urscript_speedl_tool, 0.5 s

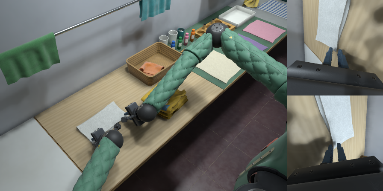R -66 992 825, -46 73 51, -51 -68 52, 15. L -213 992 666, -49 73 48, 52 68 -51, 18. Base. Camera 1027, 1 71 70, 100 -2 0

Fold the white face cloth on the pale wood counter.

speedl(in_tool([-0.036, 0.070, -0.093, 0.34, -0.18, 0.30]), a=5) # right
rq_move(200) # right
speedl(in_tool([0.024, -0.071, -0.055, -0.32, -0.22, -0.31]), a=5) # left
rq_move(201) # left
set_base([0.000, 0.000, 0.000])
